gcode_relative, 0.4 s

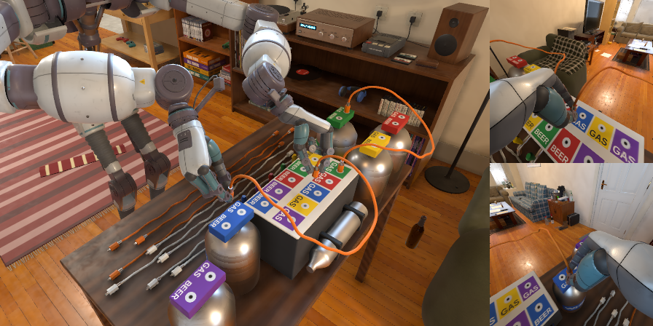R 874 -214 281, 43 27 -86, 53 -85 -1, 1, tips 21 43 152, 25 73 155, 9 56 78. L 954 38 235, 40 -35 -85, -65 -76 1, 1, tips 21 -43 153, 25 -73 155, 9 -56 78. Base. Camera 1249 -584 781, -51 59 -63, 76 65 -1

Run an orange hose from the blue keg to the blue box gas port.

T1 G91 G1 X19.7 Y13.1 Z-12.6 A1.6 B-3.0 C-0.5 S0.0
T1 M100 (thumb) 0.9 3.7 -0.7
T1 M100 (index) 0.3 -3.7 -1.1
T2 G91 G1 X18.6 Y-23.2 Z-12.3 A-0.8 B-2.3 C0.1 S0.0
T2 M100 (thumb) -0.1 -6.1 -2.6
T2 M100 (index) 1.2 5.7 -2.8
